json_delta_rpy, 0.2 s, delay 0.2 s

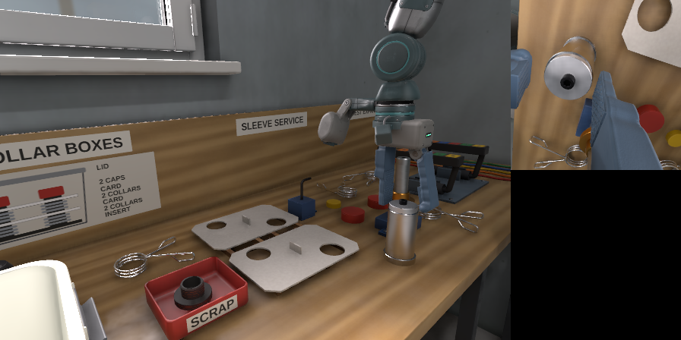R 455 -24 894, -1 0 -100, 95 -32 -1, 62. Camera 360 553 1099, 55 -80 -25, -83 -56 -4

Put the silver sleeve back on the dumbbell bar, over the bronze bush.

{"arm": {"position": {"x": -1.5, "y": 0.7, "z": -13.7}}}
